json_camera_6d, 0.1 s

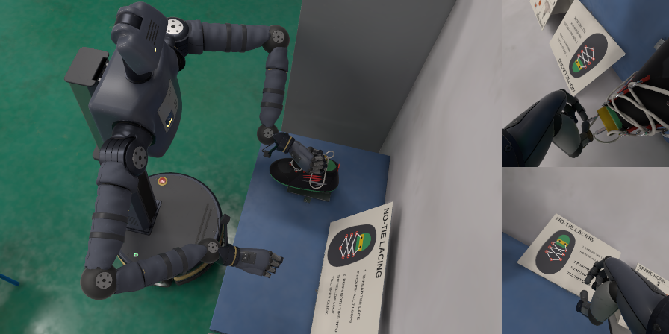R 66 294 1518, 48 38 79, 86 -4 -51, 5, tips 18 33 107, 18 61 108, 6 44 74, -10 40 66, -21 39 60. L 257 -22 1661, 94 -5 34, -21 -87 45, 0, tips 18 -37 106, 19 -52 108, 7 -44 67, -10 -42 60, -21 -41 54. Base. Camera 1637, 4 -49 -87
{"right": {"position": [0.066, 0.294, 1.518], "rotation": [0.157, -0.924, 0.348, 0.861, -0.045, -0.507], "gripper": 0.005, "thumb": [0.018, 0.033, 0.107], "index": [0.018, 0.061, 0.108], "middle": [0.006, 0.044, 0.074], "ring": [-0.010, 0.040, 0.066], "little": [-0.021, 0.039, 0.060]}, "left": {"position": [0.257, -0.022, 1.661], "rotation": [-0.271, 0.495, 0.826, -0.214, -0.867, 0.450], "gripper": 0.000, "thumb": [0.018, -0.037, 0.106], "index": [0.019, -0.052, 0.108], "middle": [0.007, -0.044, 0.067], "ring": [-0.010, -0.042, 0.060], "little": [-0.021, -0.041, 0.054]}, "base": [0.000, 0.000, 0.000]}

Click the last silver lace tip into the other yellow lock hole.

{"right": {"position": [0.066, 0.294, 1.518], "rotation": [0.157, -0.924, 0.348, 0.861, -0.045, -0.507], "gripper": 0.005, "thumb": [0.018, 0.032, 0.107], "index": [0.018, 0.061, 0.108], "middle": [0.006, 0.044, 0.074], "ring": [-0.010, 0.040, 0.066], "little": [-0.022, 0.039, 0.059]}, "left": {"position": [0.257, -0.019, 1.665], "rotation": [-0.271, 0.495, 0.826, -0.214, -0.867, 0.449], "gripper": 0.001, "thumb": [0.018, -0.039, 0.105], "index": [0.020, -0.050, 0.107], "middle": [0.007, -0.044, 0.066], "ring": [-0.010, -0.042, 0.059], "little": [-0.021, -0.041, 0.054]}, "base": [0.000, 0.000, 0.000]}
